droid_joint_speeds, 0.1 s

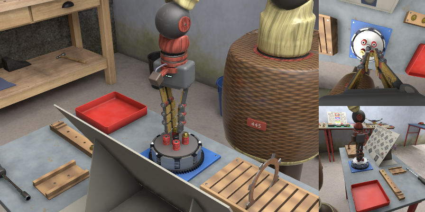R joints 17 6 40 106 0 27 159, 453 -129 96, -1 0 -100, 7 -100 0, 16. Torso joints 269. Camera 1154 331 620, -71 -51 -49, -57 82 -3

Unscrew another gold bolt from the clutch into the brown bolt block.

[0.05, -0.02, 0.01, 0.02, 0.17, -0.04, -2.12, 0.88, 0.000]
